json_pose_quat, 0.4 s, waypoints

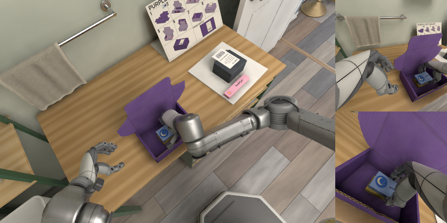R 634 3 856, -1 0 -100, 100 -1 -1, 54, tips 13 17 134, 25 86 135, 6 87 135, -11 86 131. L 623 233 1004, -4 -57 -82, -100 7 0, 49, tips 13 -18 134, 25 -83 135, 7 -84 135, -11 -85 132. Base. Camera 365 145 1627, 40 -21 -89, -62 -78 -9
{"right": {"position": [0.634, 0.003, 0.856], "rotation": [0.001, -0.711, -0.703, 0.003], "gripper": 0.054, "thumb": [0.013, 0.017, 0.134], "index": [0.025, 0.086, 0.135], "middle": [0.006, 0.087, 0.135], "ring": [-0.011, 0.086, 0.131]}, "left": {"position": [0.623, 0.233, 1.004], "rotation": [0.220, 0.651, -0.697, 0.205], "gripper": 0.049, "thumb": [0.013, -0.018, 0.134], "index": [0.025, -0.083, 0.135], "middle": [0.007, -0.084, 0.135], "ring": [-0.011, -0.085, 0.132]}, "base": [0.000, 0.000, 0.000]}

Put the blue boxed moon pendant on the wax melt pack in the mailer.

{"right": {"position": [0.634, 0.003, 0.839], "rotation": [0.002, -0.712, -0.703, 0.000], "gripper": 0.039, "thumb": [0.014, 0.031, 0.132], "index": [0.024, 0.078, 0.134], "middle": [0.006, 0.083, 0.135], "ring": [-0.011, 0.084, 0.131]}, "left": {"position": [0.623, 0.234, 1.004], "index": [0.025, -0.083, 0.136]}}
